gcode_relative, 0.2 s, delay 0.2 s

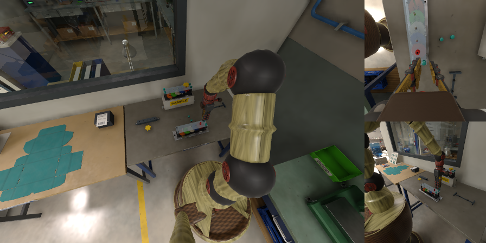R 489 -150 141, 0 0 -100, 100 -3 0, 25. Base. Camera 42 168 891, 51 -17 -84, -31 -95 0

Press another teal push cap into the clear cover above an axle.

G91 G1 X27.0 Y22.4 Z-25.2 A0.0 B0.0 C0.0 S30.4
